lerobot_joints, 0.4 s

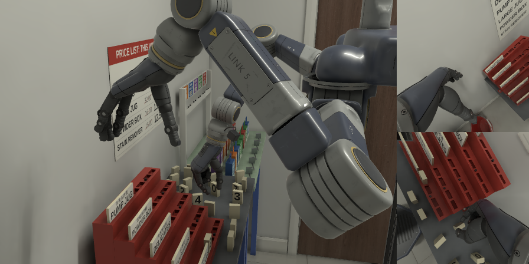R joints 19 104 -124 101 82 -40 48, 418 -37 106, -25 -19 -95, 74 60 -31, 10, tips 15 29 124, 15 65 126, 7 43 74, -10 40 66, -22 38 59. L joints 92 89 -44 104 92 -99 11, 373 419 411, 0 0 -100, -100 0 0, 96, tips 15 12 123, 21 -106 124, 4 -106 125, -13 -107 122, -28 -104 102. Torso joints 633. Base. Camera 44 961 610, 37 -88 -30, -92 -39 0
{"right_j1.pos": 18.8, "right_j2.pos": 103.6, "right_j3.pos": -124.0, "right_j4.pos": 100.7, "right_j5.pos": 82.5, "right_j6.pos": -40.0, "right_j7.pos": 47.6, "right_grip.pos": 10, "right_thumb_x.pos": 15.2, "right_thumb_y.pos": 29.2, "right_thumb_z.pos": 124.4, "right_index_x.pos": 14.9, "right_index_y.pos": 64.7, "right_index_z.pos": 125.7, "right_middle_x.pos": 6.6, "right_middle_y.pos": 43.3, "right_middle_z.pos": 74.0, "right_ring_x.pos": -9.8, "right_ring_y.pos": 40.4, "right_ring_z.pos": 66.1, "right_little_x.pos": -21.5, "right_little_y.pos": 38.4, "right_little_z.pos": 59.1, "left_j1.pos": 92.3, "left_j2.pos": 88.6, "left_j3.pos": -44.2, "left_j4.pos": 103.5, "left_j5.pos": 92.5, "left_j6.pos": -98.6, "left_j7.pos": 11.2, "left_grip.pos": 100, "left_thumb_x.pos": 15.1, "left_thumb_y.pos": 12.0, "left_thumb_z.pos": 123.1, "left_index_x.pos": 21.1, "left_index_y.pos": -105.7, "left_index_z.pos": 124.2, "left_middle_x.pos": 4.0, "left_middle_y.pos": -106.2, "left_middle_z.pos": 125.3, "left_ring_x.pos": -12.5, "left_ring_y.pos": -106.9, "left_ring_z.pos": 121.5, "left_little_x.pos": -28.1, "left_little_y.pos": -104.4, "left_little_z.pos": 102.2, "t1.pos": 632.9, "forward.pos": 0.0, "left.pos": 0.0, "turn_left.pos": 0.0}

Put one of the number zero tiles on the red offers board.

{"right_j1.pos": 43.7, "right_j2.pos": 96.7, "right_j3.pos": -117.1, "right_j4.pos": 97.2, "right_j5.pos": 98.9, "right_j6.pos": -40.1, "right_j7.pos": -11.7, "right_grip.pos": 10, "right_thumb_x.pos": 15.3, "right_thumb_y.pos": 28.8, "right_thumb_z.pos": 124.4, "right_index_x.pos": 14.7, "right_index_y.pos": 64.4, "right_index_z.pos": 125.6, "right_middle_x.pos": 6.5, "right_middle_y.pos": 43.4, "right_middle_z.pos": 74.2, "right_ring_x.pos": -9.8, "right_ring_y.pos": 40.1, "right_ring_z.pos": 65.5, "right_little_x.pos": -21.3, "right_little_y.pos": 38.5, "right_little_z.pos": 59.3, "left_j1.pos": 92.3, "left_j2.pos": 88.7, "left_j3.pos": -44.1, "left_j4.pos": 103.4, "left_j5.pos": 92.5, "left_j6.pos": -98.6, "left_j7.pos": 11.2, "left_grip.pos": 100, "left_thumb_x.pos": 15.1, "left_thumb_y.pos": 12.0, "left_thumb_z.pos": 123.1, "left_index_x.pos": 21.1, "left_index_y.pos": -105.7, "left_index_z.pos": 124.2, "left_middle_x.pos": 4.0, "left_middle_y.pos": -106.2, "left_middle_z.pos": 125.3, "left_ring_x.pos": -12.5, "left_ring_y.pos": -106.9, "left_ring_z.pos": 121.5, "left_little_x.pos": -28.1, "left_little_y.pos": -104.4, "left_little_z.pos": 102.2, "t1.pos": 632.4, "forward.pos": -0.1, "left.pos": -0.1, "turn_left.pos": 0.0}
